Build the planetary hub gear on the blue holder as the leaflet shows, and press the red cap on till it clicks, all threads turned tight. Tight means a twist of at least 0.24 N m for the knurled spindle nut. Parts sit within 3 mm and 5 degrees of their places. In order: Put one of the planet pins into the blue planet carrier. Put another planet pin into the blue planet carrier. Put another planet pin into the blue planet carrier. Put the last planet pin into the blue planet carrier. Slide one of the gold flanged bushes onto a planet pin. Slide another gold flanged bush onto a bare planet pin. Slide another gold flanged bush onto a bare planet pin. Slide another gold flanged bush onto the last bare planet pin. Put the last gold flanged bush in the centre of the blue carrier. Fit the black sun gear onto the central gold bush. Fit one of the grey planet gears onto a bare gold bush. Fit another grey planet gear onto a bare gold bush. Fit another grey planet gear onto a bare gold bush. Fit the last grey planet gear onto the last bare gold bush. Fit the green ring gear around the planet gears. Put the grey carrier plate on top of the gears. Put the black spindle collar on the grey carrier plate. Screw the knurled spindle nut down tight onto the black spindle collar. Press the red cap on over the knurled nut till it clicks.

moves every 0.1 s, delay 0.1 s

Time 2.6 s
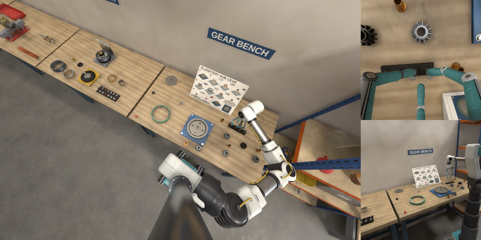C568 R613757350500600499460501592028t500480700i517510700m482511700e629687260

R497501504501501500500
R498500501
hold
hold
hold
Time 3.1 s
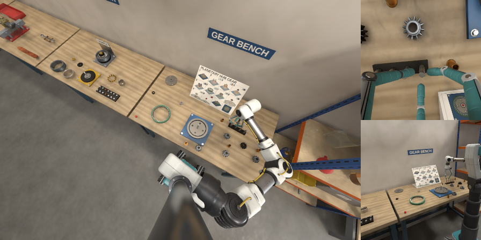C568 R611758353500600500461500592028t500479700i517510700m482511700e628688263

hold
R498498500
R497497499
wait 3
R498499500
R499503502
R499508504
R499515504
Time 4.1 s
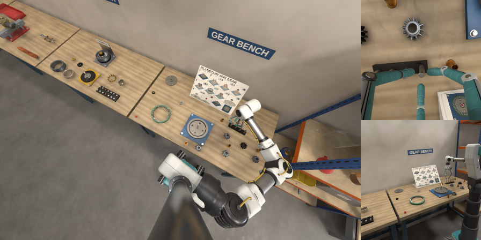C568 R611758353500600500461500592028t500479700i517510700m482511700e628688263

R499520503
R499520501e497505501
R499517500500500499500t500503500i497498500m503498500
R499510500t500505500i495497500m505497500
R499506499t500505500i495497500m505497500
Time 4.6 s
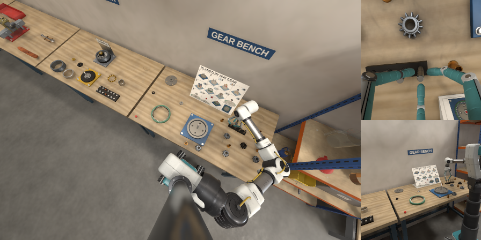C568 R611765354500600500461500592027t500480700i517510700m483510700e626690264

Rt500505500i495497500m505497500
Rt500505500i495497500m505497500
R498499500t500505500i495497500m505497500
Rt500502500i499499500m501499500
Rt500504498i494496497m506496497
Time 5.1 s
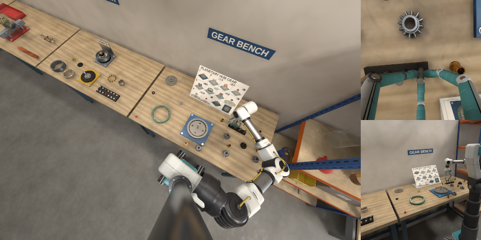C568 R611767354500600500461500592011t500488700i510506700m489506700e626691264

Rt500508497i488493495m511493495
Rt500511495i485491493m515491493
Rt500511496i485492494m514492494
R499497500
R499492500
